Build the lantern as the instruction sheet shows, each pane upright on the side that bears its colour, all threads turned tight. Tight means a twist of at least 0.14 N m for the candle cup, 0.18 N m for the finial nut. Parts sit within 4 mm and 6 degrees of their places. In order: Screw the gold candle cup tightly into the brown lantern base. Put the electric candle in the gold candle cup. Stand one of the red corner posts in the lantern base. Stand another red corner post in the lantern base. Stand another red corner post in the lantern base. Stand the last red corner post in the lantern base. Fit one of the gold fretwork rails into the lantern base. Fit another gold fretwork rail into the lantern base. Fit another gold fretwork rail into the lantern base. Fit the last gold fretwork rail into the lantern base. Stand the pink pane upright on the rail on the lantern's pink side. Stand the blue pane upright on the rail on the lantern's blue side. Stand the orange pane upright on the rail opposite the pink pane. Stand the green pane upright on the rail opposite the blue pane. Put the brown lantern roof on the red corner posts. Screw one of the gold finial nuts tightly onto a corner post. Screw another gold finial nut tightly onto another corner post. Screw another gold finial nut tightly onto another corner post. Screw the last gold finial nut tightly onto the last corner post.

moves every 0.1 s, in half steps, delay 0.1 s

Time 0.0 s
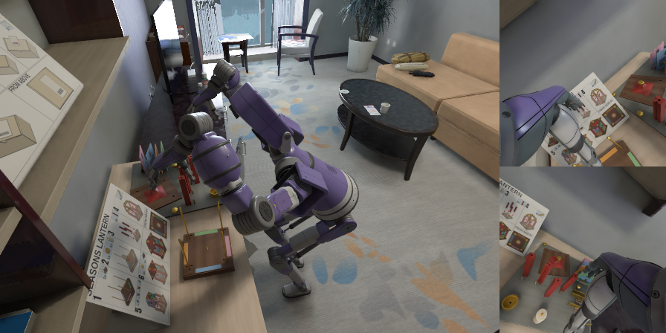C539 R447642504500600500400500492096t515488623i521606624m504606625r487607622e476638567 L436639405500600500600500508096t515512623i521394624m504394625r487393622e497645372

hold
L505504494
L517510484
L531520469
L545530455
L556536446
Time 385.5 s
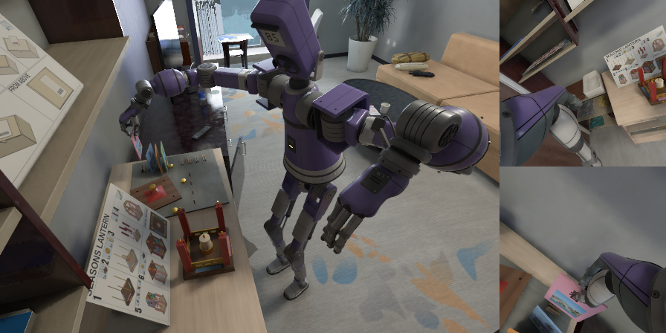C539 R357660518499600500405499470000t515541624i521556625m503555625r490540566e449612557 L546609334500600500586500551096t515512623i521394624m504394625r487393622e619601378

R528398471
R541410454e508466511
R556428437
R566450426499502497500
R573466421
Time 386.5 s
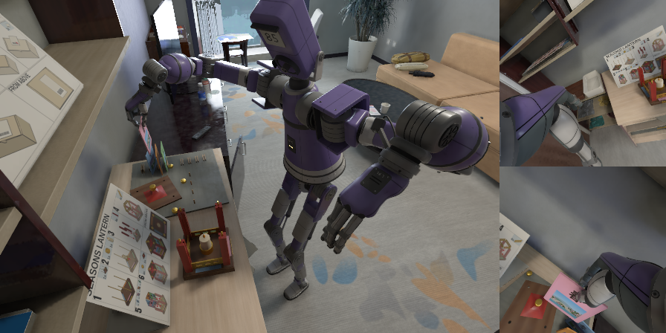C539 R389635483499600499404499471000t515541624i521556625m503555625r490540566e449603556 L546609334500600500586500551096t515512623i521394624m504394625r487393622e619601378

R576490415
R576490415
R576490415
R576488415e480476438
R578488416499502497500e482472433
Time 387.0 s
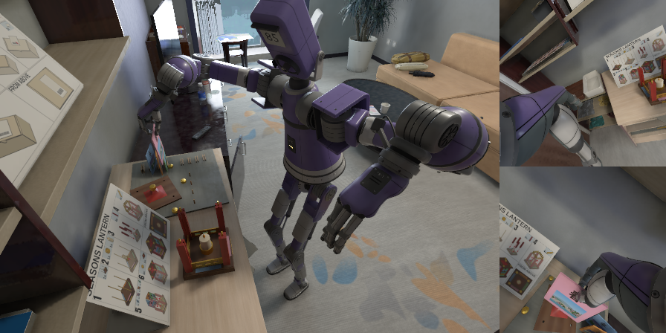C539 R409632461500600498404499472000t515541624i521556625m503555625r490540566e444599543 L545609334500600500586500551096t515512623i521394624m504394625r487393622e619601378

R578488416e484474425
R575488417e489476420
R575490417e492478413
R575488417e497476409
R577490413498500499500e502478403
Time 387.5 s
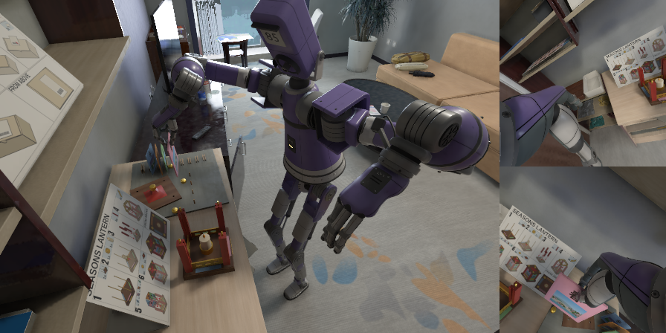C539 R429629439500600498404500473000t515541624i521556625m503555625r490540566e441592521 L546609334500600500586500551096t515512623i521394624m504394625r487393622e619601378

R577490413498502499500e509478402
R576484415
R578488416
R578490416
R578496416498500499500e543470405
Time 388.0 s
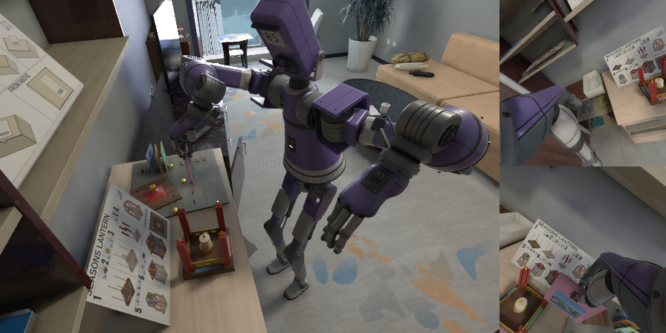C539 R450626417501600497404500474000t515541624i521556625m503555625r490540566e446587495 L546609334500600500586500551096t515512623i521394624m504394625r487393622e619601378

R575506417e551466412
R571526421497502501500e549484415
R564550431
R546574449
R526580471
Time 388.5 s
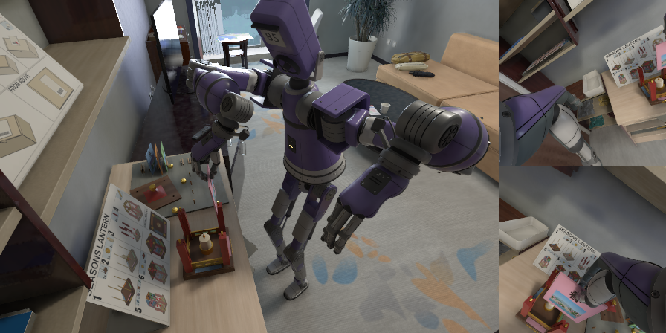C539 R467636398501600497403500475000t515541624i521556625m503555625r490540566e457586474 L546609333500600500586500551096t515512623i521394624m504394625r487393622e619601378

R511570487
R504544497
R502522501e495520497
hold
hold
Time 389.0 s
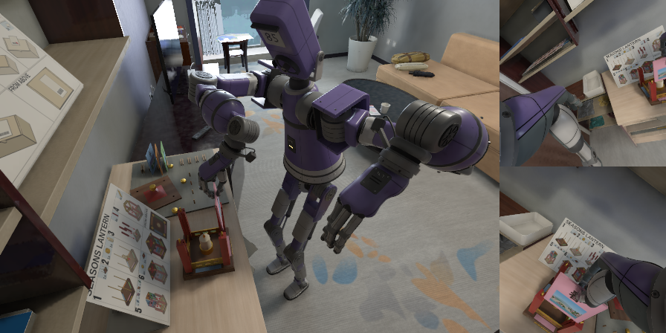C539 R469647396501600496403500475000t515541624i521556625m503555625r490540566e456594471 L546609334500600500586500551096t515512623i521394624m504394625r487393622e619601378

hold
hold
hold
R500500500500500504500
R503500499498498508500
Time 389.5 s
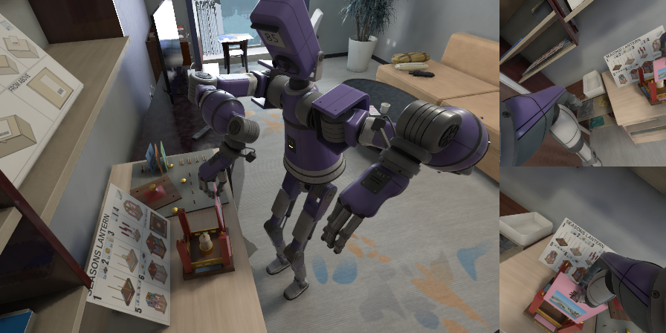C539 R468647396500600496403499475000t515541624i521556625m503555625r490540566e457593471 L546609334500600500586500551096t515512623i521394624m504394625r487393622e619601378

R504498500497498510500
R504498500497500510500
R504500502499500506500
hold
hold
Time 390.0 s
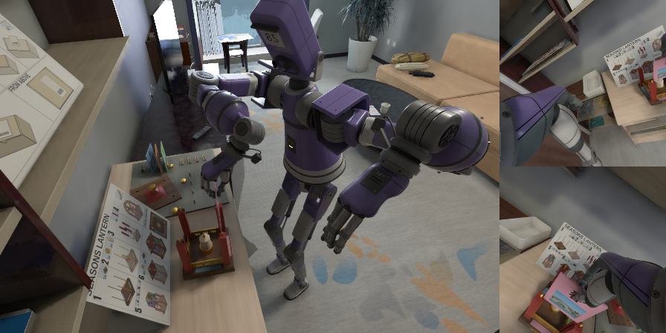C539 R469647396493600495404492474000t515541624i521556625m503555625r490540566e457593470 L546609334500600500586500551096t515512623i521394624m504394625r487393622e619601378

hold
hold
R500502500
R500504500
R502504501
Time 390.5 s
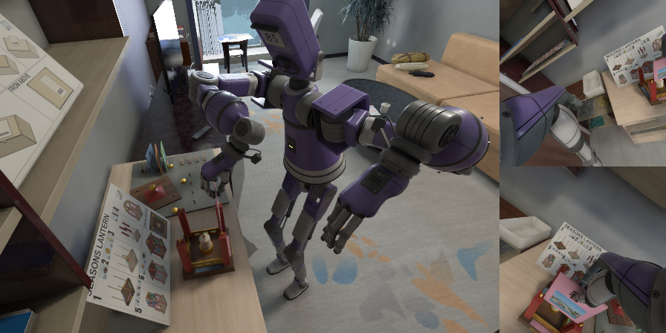C539 R469647397493600495404492474000t515541624i521556625m503555625r490540566e457593470 L546609334500600500586500551096t515512623i521394624m504394625r487393622e619601378

hold
R502502501
R502502501
hold
hold
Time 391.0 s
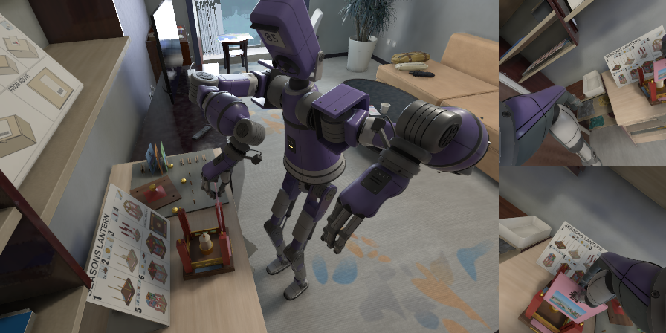C539 R469648397493600495404492474000t515541624i521556625m503555625r490540566e457593470 L546609334500600500586500551096t515512623i521394624m504394625r487393622e619601378

hold
hold
hold
R501500498
hold
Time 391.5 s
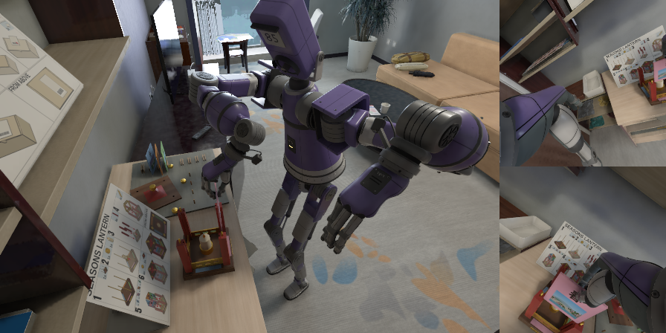C539 R470648397493600495404492474000t515541624i521556625m503555625r490540566e457593470 L546609334500600500586500551096t515512623i521394624m504394625r487393622e619601378

R503500499
hold
hold
hold
hold
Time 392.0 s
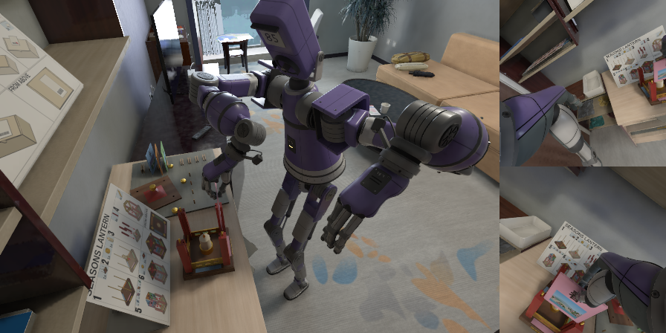C539 R470648396493600495404492474000t515541624i521556625m503555625r490540566e458593470 L546609334500600500586500551096t515512623i521394624m504394625r487393622e619601378

R500502500
R500506500
R500508500
R500508500
R500506500
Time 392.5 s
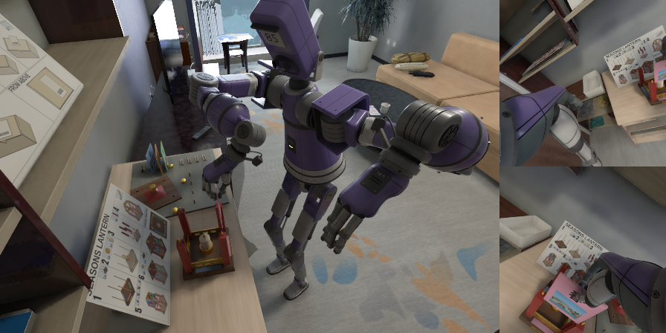C539 R470649397493600495404492474000t515541624i521556625m503555625r490540566e458594469 L546609334500600500586500551096t515512623i521394624m504394625r487393622e619601378

hold
hold
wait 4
R500494500
R500488500
R500486500
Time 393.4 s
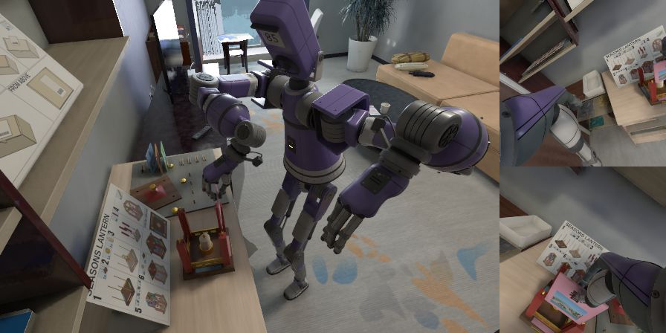C539 R470648396493600495404492474000t515541624i521556625m503555625r490540566e458594469 L546609334500600500586500551096t515512623i521394624m504394625r487393622e619601378

R500488500
R500492500
hold
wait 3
R498502499
R498504499
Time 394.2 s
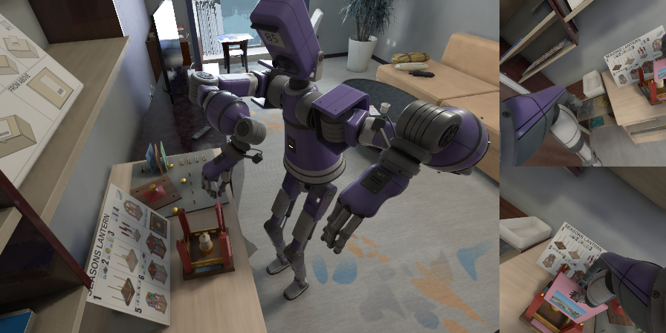C539 R470647396493600495404492474000t515541624i521556625m503555625r490540566e458593470 L546609334500600500586500551096t515512623i521394624m504394625r487393622e619601378

R498504499
R498502499500498500500
hold
hold
hold
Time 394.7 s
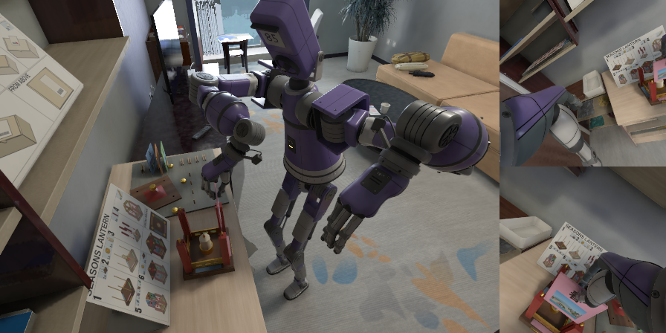C539 R469647396493600495404492473000t515541624i521556625m503555625r490540566e457593470 L546609334500600500586500551096t515512623i521394624m504394625r487393622e619601378

hold
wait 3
R500506500
R500510500
R500510500
R500506500e498512499
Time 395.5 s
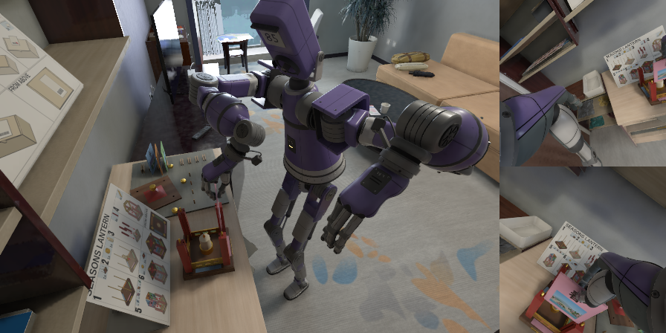C539 R469649396493600495404492473000t515541624i521556625m503555625r490540566e457594470 L546609334500600500586500551096t515512623i521394624m504394625r487393622e619601378

R500504500e496518498
R500504500e496518498
Re498512499
hold
hold
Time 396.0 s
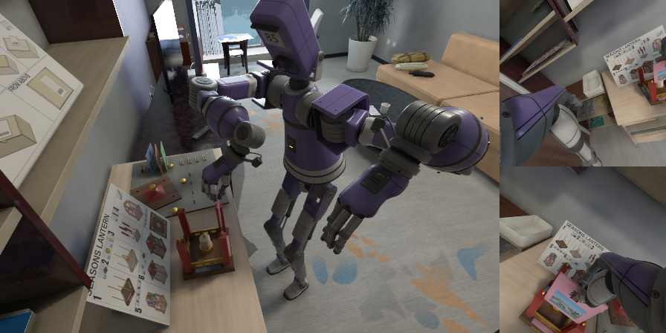C539 R469650396493600495404492473000t515541624i521556625m503555625r490540566e457597469 L546609334500600500586500551096t515512623i521394624m504394625r487393622e619601378

hold
hold
hold
R499514502
R499530502
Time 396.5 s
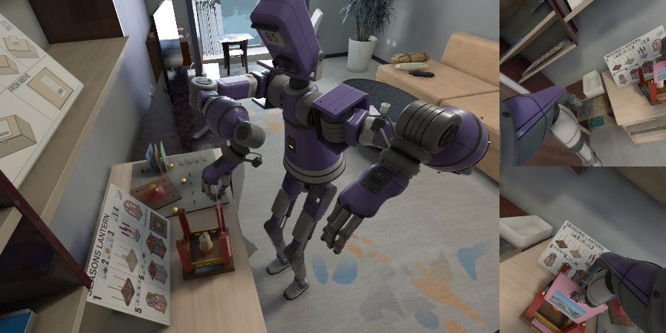C539 R469650396493600495404492473000t515541624i521556625m503555625r490540566e457598469 L546609334500600500586500551096t515512623i521394624m504394625r487393622e619601378

R500546500
R500554500e495554497
R500562500e494568499
R499564502e495572502
R499562502e498566504
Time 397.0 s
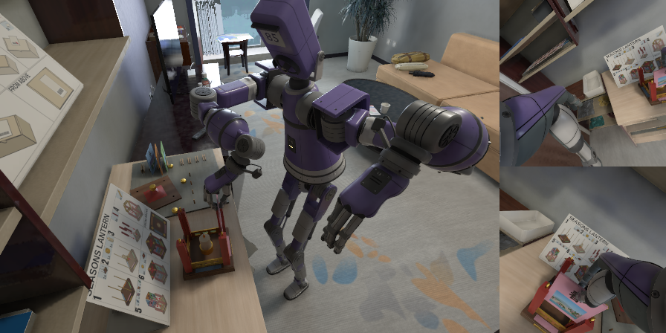C539 R469664396494600495404492473000t515541624i521556625m503555625r490540566e456612469 L546609334500600500586500551096t515512623i521394624m504394625r487393622e619601378

R499562502498500499500e502568505
R500552500e504554506
R500546500e504548504
R500534500e504538504
R500522500e503530504
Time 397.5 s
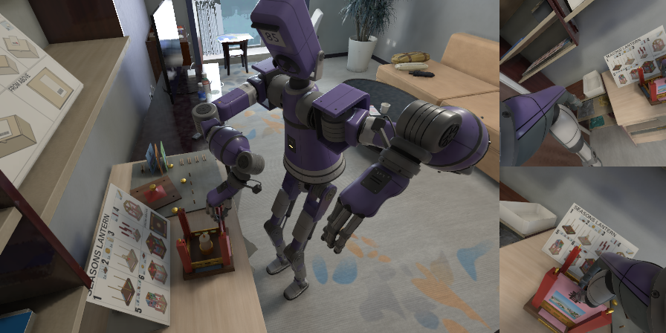C539 R469678397494600494404493473000t515541624i521556625m503555625r490540566e456626470 L546609334500600500586500551096t515512623i521394624m504394625r487393622e619601378

R500508500
R500506500
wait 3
Rt499500500i500498499m500499500
R500502500t499500500i500499500m500499500
Rt500499500i500501500m500501500
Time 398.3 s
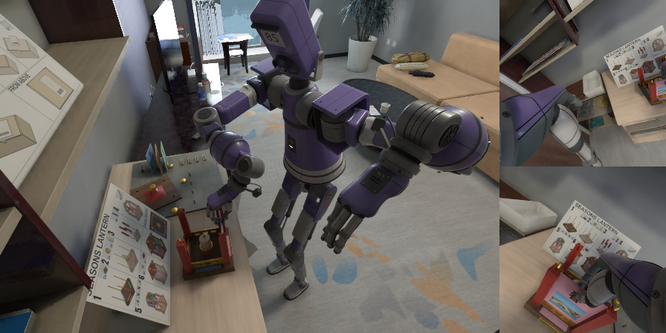C539 R469680396494600494404492473001t515540624i521556625m503555625r490540566e456628470 L546609334500600500586500551096t515512623i521394624m504394625r487393622e619601378

Rt500499500i500502500m500502500
Rt500498500i500503500m500503500
Rt500498500i500503500m499503500
Rt500495500i500503500m500503500
Ri501502500m501503500
Rt500496500i502501500m502502500
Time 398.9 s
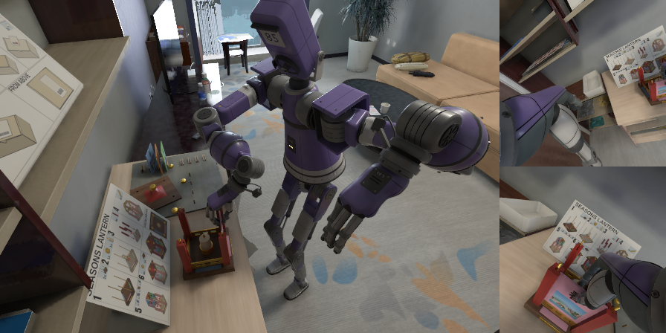C539 R469680397494600494404493473009t515536624i521561625m503559625r490540566e456628470 L546609334500600500586500551096t515512623i521394624m504394625r487393622e619601378

Rm502502500
R500496500i502500500m502501500
R500482500
R498464504
R488442514t500499500
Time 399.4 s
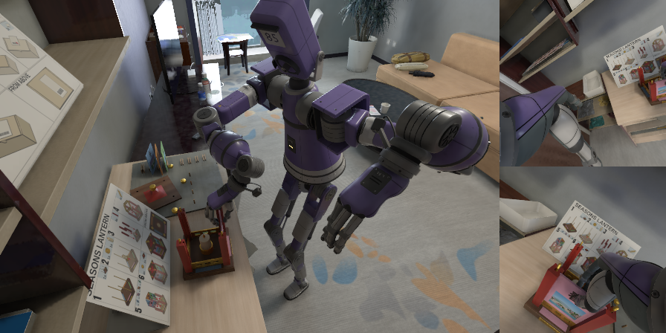C539 R469677396494600494404492473013t515533624i523561625m506561625r490540566e456626471 L546609334500600500586500551096t515512623i521394624m504394625r487393622e619601378

R477428529500502500500e474456525
R459432551e461438547
R443450570501504498500e452446570
R432472582504504497500e452470588
R430490586504504497500e457490595
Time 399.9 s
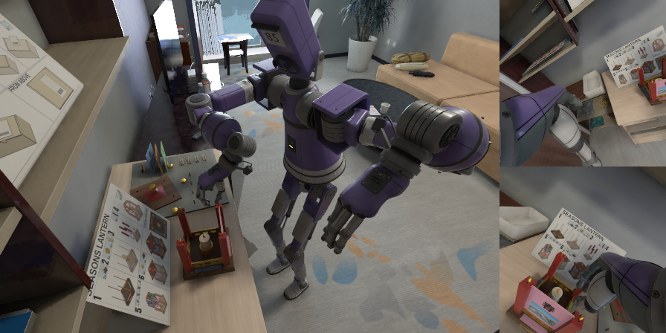C539 R459662409494600494403493475014t514532624i524561625m506561625r490540566e446615485 L546609333500600500586500551096t515512623i521394624m504394625r487393622e619601378

R430500586503504499500e464496598
R429508588503504499500e471500602
R427508587501504498500e478500606
R428508585501504498500e486500605
R430510586503504499500e493500604
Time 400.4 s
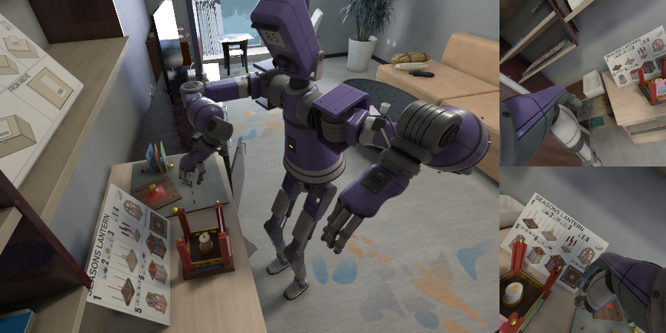C539 R441663431496600495403495478014t514532624i524561625m506561625r490540566e439614512 L546609334500600500586500551096t515512623i521394624m504394625r487393622e619601378

R431508584503504499500e501500601
R427506587501506498500e509508603
R427508587
R429508588503504499500
R430508586503504499500
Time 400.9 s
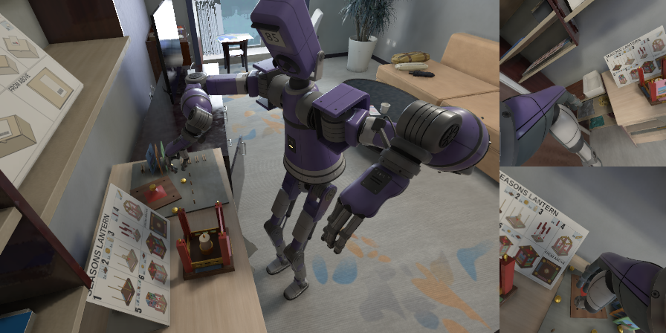C539 R422665454497600497402496482014t514532624i524561625m506561625r490540566e441616538 L546609334500600500586500551096t515512623i521394624m504394625r487393622e619601378

R431508584501504498500
R430508586500504500500
R430506586500506500500e529492564
R428508585e529490555
R428508585501504498500
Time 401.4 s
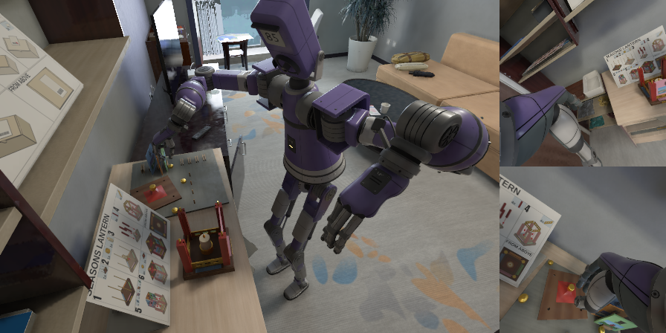C539 R403667477498600498401497486014t514532624i524561625m506561625r490540566e449615556 L546609334500600500586500551096t515512623i521394624m504394625r487393622e619601378

R430508586503504499500
R431508584503504499500
R430506586500504500500
R429508588500504500500
R429512588501506498500
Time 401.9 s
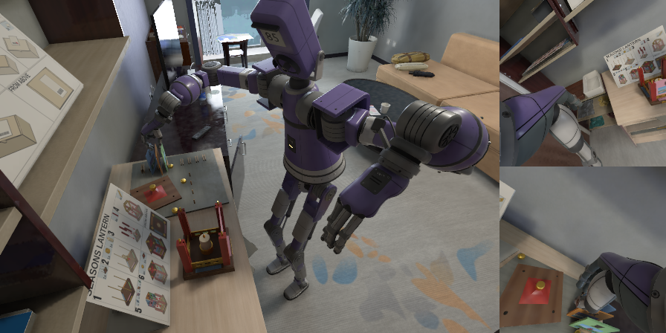C539 R385669499499600499401499489014t514532624i524561625m506561625r490540566e454615565 L546609334500600500586500551096t515512623i521394624m504394625r487393622e619600378

R431520584
R434532579502504501500e498502499
R444548568502504501500
R457558550
R477554529
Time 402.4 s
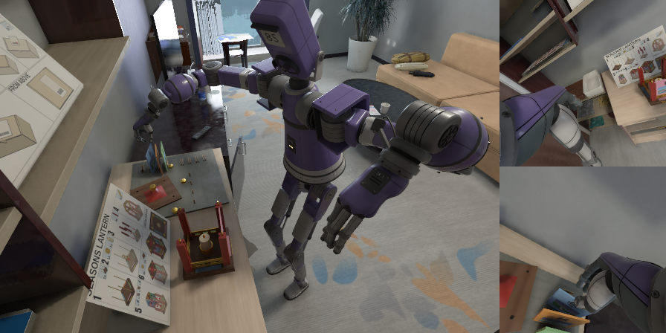C539 R368677519500600500400500492014t514532624i524561625m506561625r490540566e453617564 L546609334500600500586500551096t515512623i521394624m504394625r487393622e619601378

R493540510
R499522502
hold
hold
hold
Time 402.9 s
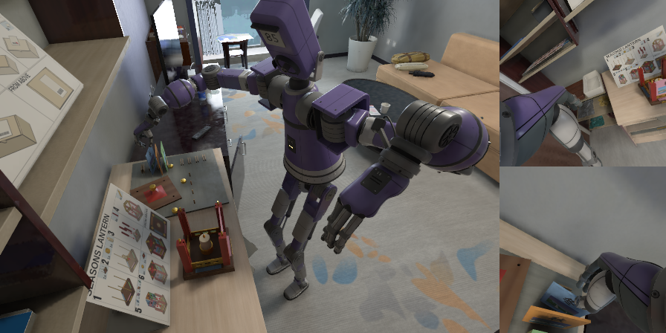C539 R366684522500600500400500492014t514532624i524561625m506561625r490540566e453619563 L546609334500600500586500551096t515512623i521394624m504394625r487393622e619601378

hold
R500508500
R500518500
R498528499501502498500
R498532499
R501530498500500500500
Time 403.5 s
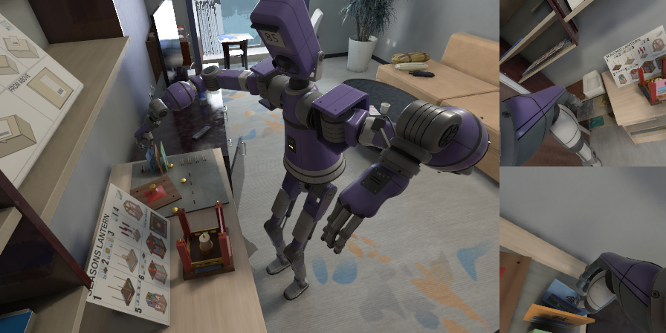C539 R366690522501600500400501493014t514532624i524561625m506561625r490540566e452620561 L546609334500600500586500551096t515512623i521394624m504394625r487393622e619601378

R502522501
R500510500
R500504500
hold
hold
Rt500503501i499498500m499497500
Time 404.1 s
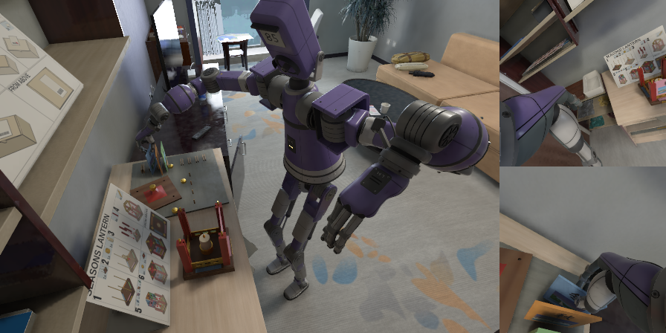C539 R366693522500600500400500493014t514532624i524561625m506561625r490540566e452621561 L546609334500600500586500551096t515512623i521394624m504394625r487393622e619601378

hold
Rt501504500i499498500
Rt501507499i499498500m499497500
Ri499498500m499497500
Ri499497500
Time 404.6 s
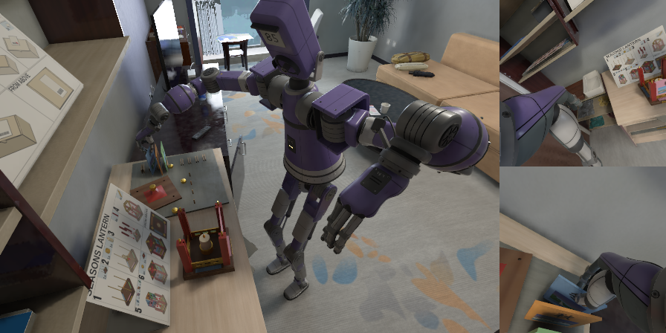C539 R366693522500600500400500493004t515539624i522558625m504557626r490540566e452621561 L546609334500600500586500551096t515512623i521394624m504394625r487393622e619601378

Ri499497500
Rt500504499i499496499m500498499
Rt500505498i499495498m500497499
Rt500506498i500495498m499496499
Rt500506498i500495498
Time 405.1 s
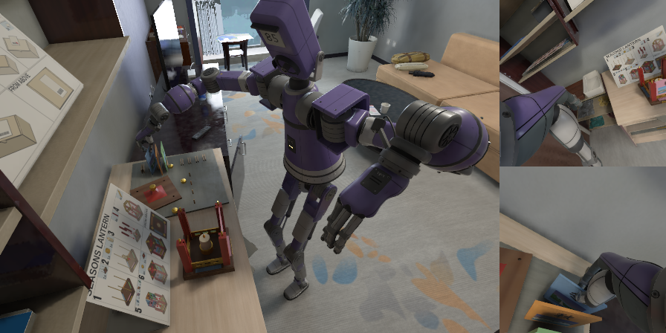C539 R366693522500600500400500493001t515540624i521555625m504555625r490540566e452621561 L546609334500600500586500551096t515512623i521394624m504394625r487393622e619601378

Rt500508498i500495498m500497499
R500498500t501509497
R500490500t501510497m501499499
R500480500t500510497m501501499
R500468500
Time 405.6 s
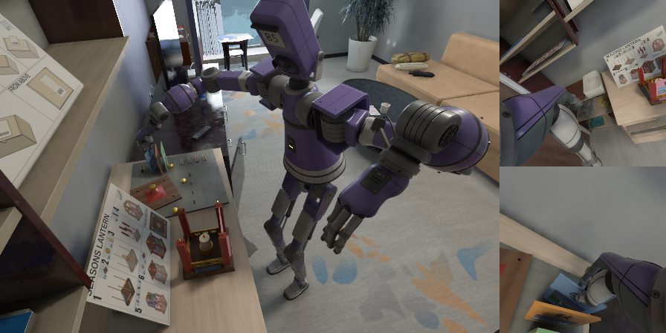C539 R366691522500600500400500493000t515541624i521555625m504556626r490540566e452621561 L546609334500600500586500551096t515512623i521394624m504394625r487393622e619601378

R500458500
R500454500
R500458500
R500466500
R500476500
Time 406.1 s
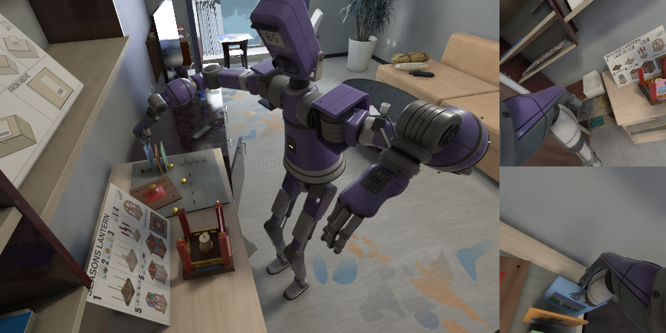C539 R366680522500600500400500493000t514542624i521556625m504558625r490540566e453618563 L546609334500600500586500551096t515512623i521394624m504394625r487393622e619601378

R500490500
hold
hold
R501482498
R503464495500498500500
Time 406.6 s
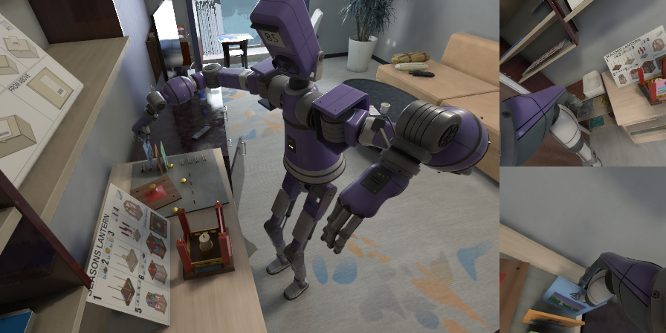C539 R366676522500600500400500493000t514542624i521556625m504558625r490540566e453617564 L545609334500600500586500551096t515512623i521394624m504394625r487393622e619601378

R512442481500494500500e504478506
R522430464500488500500e504474506
R536432442500482500500
R546444427500478500500
R552458414500474500500
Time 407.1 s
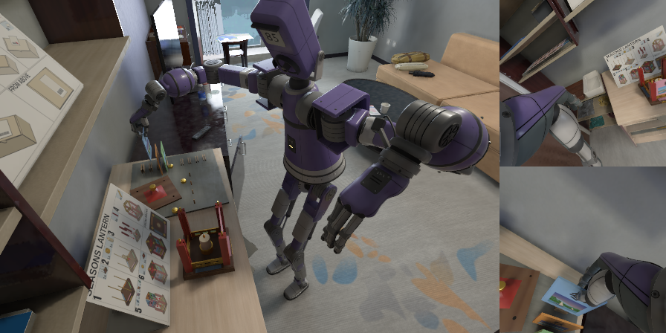C539 R374662510500600500402500481000t514542624i521556625m504558625r490540566e454612565 L546609334500600500586500551096t515512623i521394624m504394625r487393622e619601378

R553468412500472500500
R555476409500470500500
R557478408500470500500
R557478408500472500500e483490476
R557478408498472499500e481488470
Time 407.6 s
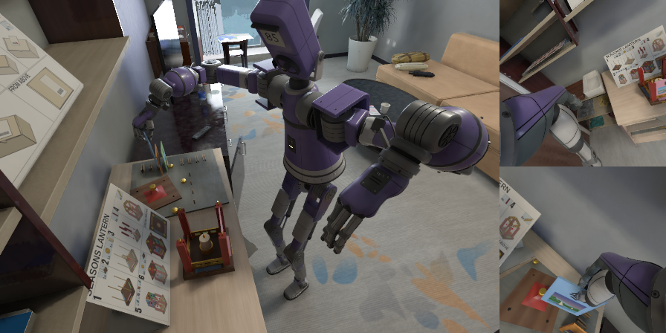C539 R388655487499600500410499456000t514542624i521556625m504558625r490540566e451611561 L546609334500600500586500551096t515512623i521394624m504394625r487393622e619601378

R558478406498470499500e479490465
R557480410500472500500e479492462
R557480408500472500500
R555478409500472500500
R556476407498470499500
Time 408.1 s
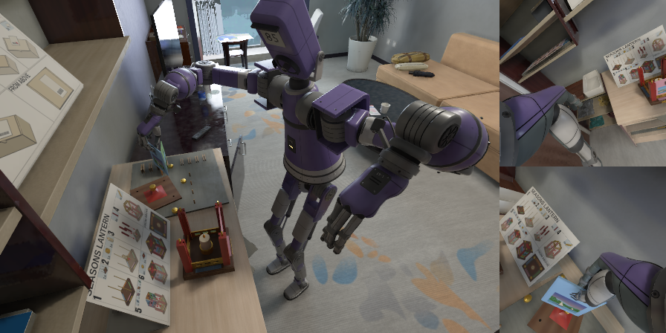C539 R403649462499600500425499434000t514542624i521556625m504558625r490540566e445609550 L545609334500600500586500551096t515512623i521394624m504394625r487393622e619601378

R557480410498472499500
R557480408500470500500e480486438
R556478407499470502500e481484435
R556478407497472501500e485486432
R557480408498472499500e488490427
